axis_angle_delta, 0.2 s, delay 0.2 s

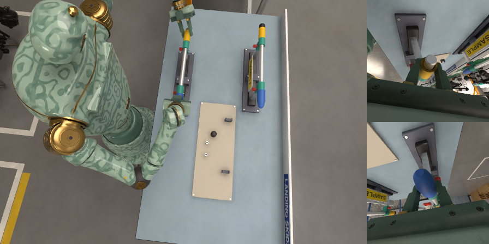R 395 20 1031, 1 65 -76, -100 1 0, 35. L 397 371 1029, 33 -60 -73, 91 0 42, 30. Base. Camera 452 -340 1933, -3 27 -96, 99 10 0

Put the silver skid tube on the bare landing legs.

right position: 0.0 0.3 0.0; rotation: 0.99 -0.02 -0.12 0.6; gripper: 0.0
left position: 0.0 0.1 0.1; rotation: -0.76 -0.16 0.63 0.2; gripper: 5.0
